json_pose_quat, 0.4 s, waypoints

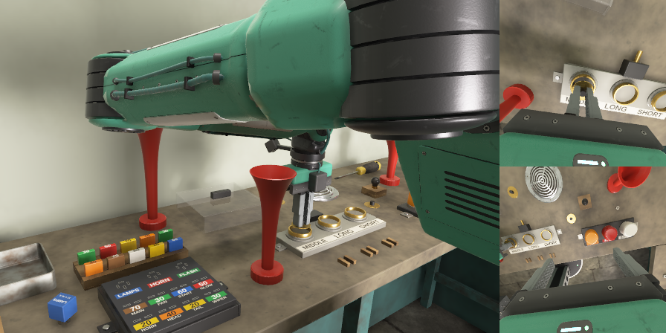R 473 -380 294, 0 0 -100, 0 -100 0, 110. L 468 -31 54, 0 1 -100, 5 -100 -1, 11. Base. Camera -103 508 412, 78 -55 -30, -56 -83 4
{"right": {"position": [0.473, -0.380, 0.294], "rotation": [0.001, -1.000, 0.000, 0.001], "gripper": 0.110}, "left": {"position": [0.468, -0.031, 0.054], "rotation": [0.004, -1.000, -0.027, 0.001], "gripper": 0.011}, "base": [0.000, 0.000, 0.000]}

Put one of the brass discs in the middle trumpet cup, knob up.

{"right": {"rotation": [0.000, -1.000, 0.000, 0.001]}, "left": {"position": [0.469, -0.030, 0.044], "gripper": 0.000}}
